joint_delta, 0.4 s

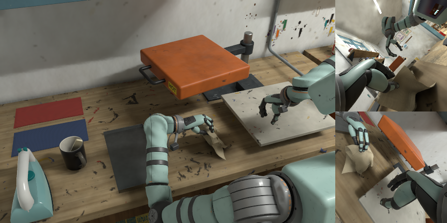R joints 134 54 -97 131 -126 81 -102, 417 -30 153, 0 -1 -100, 98 17 0, 32, tips 13 17 105, 18 61 105, 3 62 105. L joints 37 38 1 98 143 -98 -26, 480 157 94, 0 -67 -74, 0 74 -67, 3, tips 13 -30 105, 18 -46 106, 3 -45 105. Torso joints 185. Camera -271 556 832, 75 -24 -61, -32 -95 -1

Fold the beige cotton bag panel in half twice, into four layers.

R500500500500500500500499t500500500i500500500m500499500 L463546518437565429447497t500497499i500502499m500502499
